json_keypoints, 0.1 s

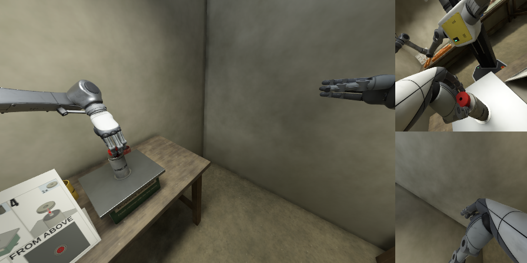R 507 -414 1230, 67 73 -11, 72 -68 -13, 104, tips 9 -10 133, 25 112 135, 7 113 135, -11 113 131. L 585 292 982, 0 -2 -100, 66 75 -1, 33, tips 15 -27 134, 25 -76 135, 6 -76 135, -11 -71 132. Base. Camera 145 -7 1303, 87 -7 -50, -8 -100 0
{"right": {"points": [426.4, -501.4, 1243.6, 462.6, -371.5, 1238.2, 551.6, -455.9, 1221.8], "thumb": [8.8, -10.0, 133.1], "index": [24.9, 112.2, 134.9], "middle": [6.5, 112.7, 135.3], "ring": [-11.4, 113.1, 131.4]}, "left": {"points": [585.2, 293.7, 1101.6, 602.8, 311.5, 981.4, 568.0, 271.8, 982.0], "thumb": [14.7, -26.8, 133.8], "index": [24.8, -75.7, 135.2], "middle": [5.7, -75.8, 135.0], "ring": [-10.9, -70.8, 131.6]}, "base": [0.0, 0.0, 0.000]}

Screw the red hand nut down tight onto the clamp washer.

{"right": {"points": [426.7, -502.1, 1243.1, 462.9, -372.2, 1237.8, 551.9, -456.6, 1221.4]}, "left": {"points": [586.4, 292.1, 1101.9, 603.3, 299.0, 981.8, 568.5, 283.7, 982.0], "thumb": [16.7, -51.8, 125.8], "index": [23.3, -59.8, 131.1], "middle": [5.8, -67.5, 132.3]}}
